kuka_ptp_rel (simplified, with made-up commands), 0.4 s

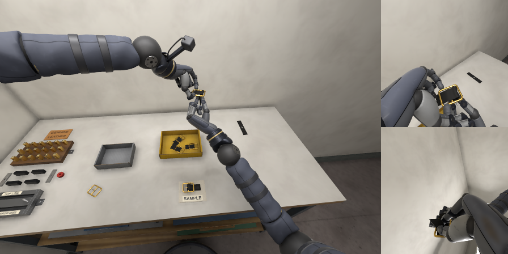R joints 14 14 -31 111 -43 0 -50, 577 -31 306, 82 -5 56, 9 99 -4, 0, tips 14 38 125, 17 51 125, 7 45 65, -10 42 58, -22 41 53. L joints 114 29 -109 94 94 -39 65, 589 -18 319, -12 -45 -88, -97 24 1, 21, tips 17 -22 107, 17 -70 108, 6 -45 63, -10 -43 57, -22 -42 51. Torso joints 768. Base. Head 0 46. Camera 131 0 621, 69 0 -72, 0 -100 0

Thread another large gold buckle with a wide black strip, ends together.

R: PTP_REL {A1 5.47, A2 10.68, A3 -6.64, A4 3.22, A5 3.10, A6 -7.16, A7 1.71}
R: GRIP(0.5)
L: PTP_REL {A1 0.01, A2 0.14, A3 0.01, A4 0.08, A5 0.03, A6 0.02, A7 -0.08}
L: GRIP(6.0)
